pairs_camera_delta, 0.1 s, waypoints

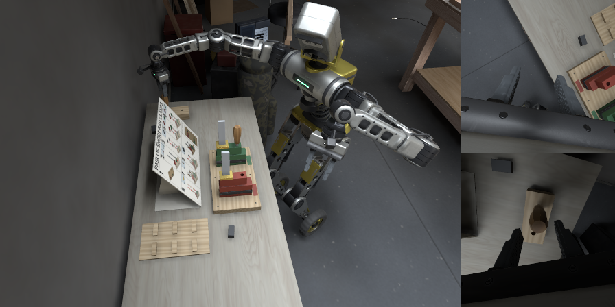R -340 -314 1552, 0 68 74, -53 -62 57, 49. L 275 59 989, -24 87 44, -81 -43 40, 53. Base. Camera 1102, -1 -68 -74

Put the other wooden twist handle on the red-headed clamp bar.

R: position x=+0 y=+26 z=+28 rotation rx=-0.1 ry=+0.0 rz=+0.0 | L: position x=+0 y=+0 z=+1 rotation rx=-0.3 ry=+0.1 rz=+0.7 | base forward=+0 left=+0 turn_left=+0.0
